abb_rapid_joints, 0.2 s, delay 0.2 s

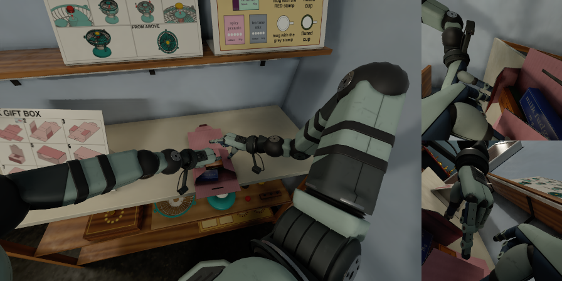R joints 153 46 -42 128 -63 -1 -90, 434 -303 877, 49 31 -81, 68 44 59, 60, tips 13 -10 103, 12 89 104, 5 37 62, -9 33 55. L joints 113 -6 60 93 5 1 -95, 422 -238 857, 37 -31 -88, 29 93 -21, 60, tips 12 11 102, 12 -88 104, 6 -37 62, -8 -34 55. Torso joints 610. Base. Head -34 46. Camera 121 -47 1344, 58 -39 -72, -56 -83 0
T_ROB_R: MoveAbsJ [152.8,45.5,-41.9,128.0,-63.3,-1.3,-89.8], vmax, fine, tool0;
T_ROB_R: g_MoveTo 60.3;
T_ROB_R: Set_thumb [13.0,-10.2,103.4];
T_ROB_R: Set_index [12.3,88.9,103.8];
T_ROB_R: Set_middle [5.4,36.7,62.0];
T_ROB_R: Set_ring [-8.5,33.5,55.0];
T_ROB_L: MoveAbsJ [113.1,-5.7,60.2,92.7,5.3,0.7,-95.1], vmax, fine, tool0;
T_ROB_L: g_MoveTo 60.4;
T_ROB_L: Set_thumb [12.3,10.8,101.9];
T_ROB_L: Set_index [12.4,-87.8,104.2];
T_ROB_L: Set_middle [5.5,-36.5,62.0];
T_ROB_L: Set_ring [-8.4,-33.9,55.3];
Set_torso [609.8];
Set_base [0.0,0.0,0.0];
Set_head [-33.9,45.8];

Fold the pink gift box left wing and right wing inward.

T_ROB_R: MoveAbsJ [149.4,43.8,-35.0,124.2,-60.1,-1.0,-86.1], vmax, fine, tool0;
T_ROB_R: g_MoveTo 59.2;
T_ROB_R: Set_thumb [12.6,-10.0,103.2];
T_ROB_R: Set_index [12.3,88.9,104.1];
T_ROB_R: Set_middle [5.4,36.7,61.7];
T_ROB_R: Set_ring [-8.5,33.8,54.6];
T_ROB_L: MoveAbsJ [119.2,-15.0,60.6,93.3,14.2,6.5,-91.8], vmax, fine, tool0;
T_ROB_L: g_MoveTo 64.4;
T_ROB_L: Set_thumb [12.3,14.8,100.9];
T_ROB_L: Set_index [12.3,-88.9,103.8];
T_ROB_L: Set_middle [5.5,-36.6,61.8];
T_ROB_L: Set_ring [-8.4,-34.0,54.6];
Set_base [0.0,-0.2,0.0];
